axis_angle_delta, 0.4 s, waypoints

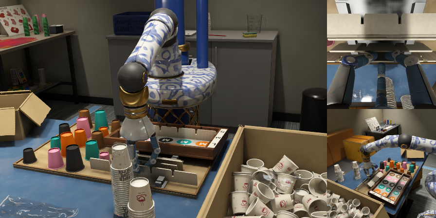R 686 15 54, -4 1 -100, 68 73 -2, 20, tips 0 -18 147, 15 9 147, -16 9 147. Base. Camera 1575 227 546, -93 -15 -34, -14 99 -4

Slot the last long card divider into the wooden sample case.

position: 0.0 -0.1 -0.1; rotation: -0.24 -0.96 -0.17 0.1; gripper: 1.4; thumb: 0.0 0.6 0.0; index: -0.5 -0.3 0.0; middle: 0.5 -0.3 0.0
base: 0.0 0.0 0.0
